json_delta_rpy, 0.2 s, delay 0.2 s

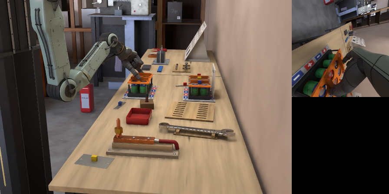R 249 484 98, 62 16 -77, -27 96 -1, 63, tips 19 0 149, 19 110 150, 8 54 76, -13 52 68. Base. Camera 916 -1054 513, -36 88 -31, 92 38 0

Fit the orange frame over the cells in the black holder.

{"arm": {"grip": 0.42, "thumb": {"thumb_x": 0.3, "thumb_y": -14.8, "thumb_z": 0.0}, "index": {"index_x": -0.3, "index_y": 14.7, "index_z": 0.4}}}
